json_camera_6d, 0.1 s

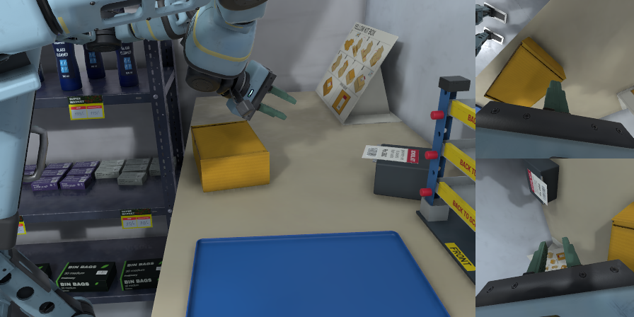R 105 -113 942, 81 30 50, -50 81 32, 30. L -41 -187 1134, 22 91 34, 73 -39 57, 0. Base. Camera 454, -5 -92 -40
{"right": {"position": [0.105, -0.113, 0.942], "rotation": [0.313, 0.507, -0.803, -0.496, 0.808, 0.317], "gripper": 0.030}, "left": {"position": [-0.041, -0.187, 1.134], "rotation": [-0.649, -0.122, 0.751, 0.727, -0.388, 0.566], "gripper": 0.000}, "base": [0.000, 0.000, 0.000]}

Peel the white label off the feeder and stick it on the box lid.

{"right": {"position": [0.152, -0.099, 0.932], "rotation": [0.319, 0.495, -0.809, -0.366, 0.851, 0.377], "gripper": 0.030}, "left": {"position": [-0.043, -0.188, 1.135], "rotation": [-0.628, -0.131, 0.767, 0.744, -0.391, 0.542], "gripper": 0.000}, "base": [0.000, 0.000, 0.000]}
